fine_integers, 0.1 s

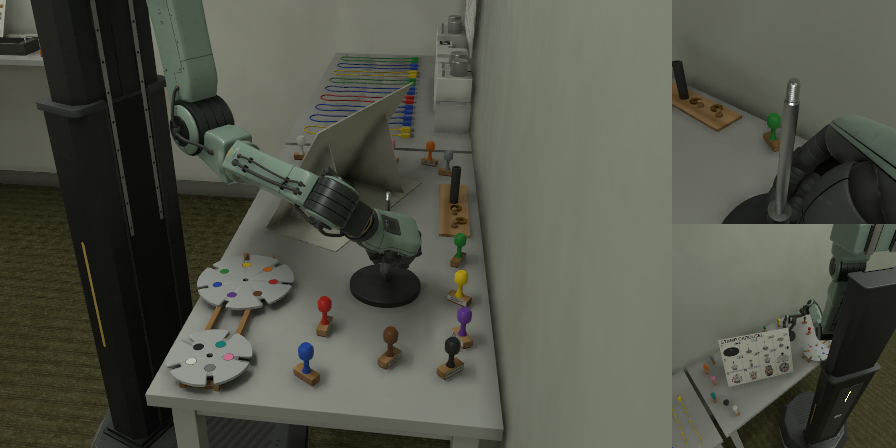R 488 85 75, -31 39 -87, 77 64 1, 13, tips 19 40 148, 30 72 150, 8 72 149, -13 52 67. Base. Camera 956 -895 728, -45 76 -47, 86 51 0
48766,8535,7500,-11290,-24038,-3095,1331,1859,3977,14815,3010,7228,14951,778,7208,14944,-1339,5165,6746,0,0,0

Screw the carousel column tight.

48539,8649,7397,-13501,-23044,-3685,0,2373,6058,14103,2858,6160,14552,732,6111,14474,-1334,5082,6800,1,0,1
